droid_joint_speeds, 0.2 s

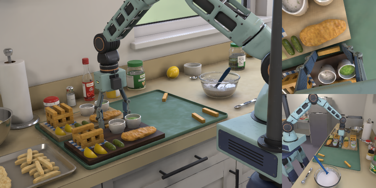R joints -42 44 -19 88 17 50 16, 516 269 29, 0 0 -100, 3 -100 0, 87. Torso joints 409. Base. Camera -625 803 541, 82 -47 -32, -51 -86 -6

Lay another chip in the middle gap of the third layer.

[0.00, 0.02, 0.01, 0.00, 0.00, -0.02, 0.00, 0.37, 0.000, 0.000, 0.000, 0.00]
